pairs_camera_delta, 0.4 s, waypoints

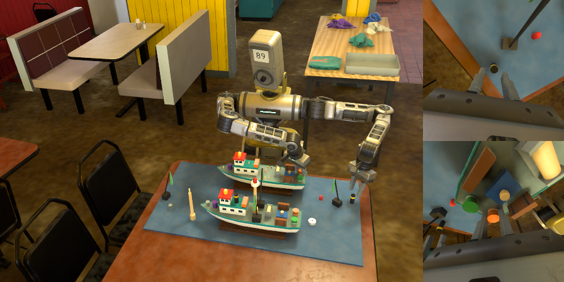R 415 137 1767, 34 65 67, -62 -39 69, 23. L 630 216 1672, -9 88 47, -47 -46 76, 36. Base. Camera 1212, -6 -84 -55

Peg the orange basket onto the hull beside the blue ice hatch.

R: position x=-1 y=+1 z=+1 rotation rx=+0.0 ry=+0.0 rz=+0.0 grip=+15 | L: position x=-3 y=+28 z=+16 | base forward=+0 left=+0 turn_left=+0.0
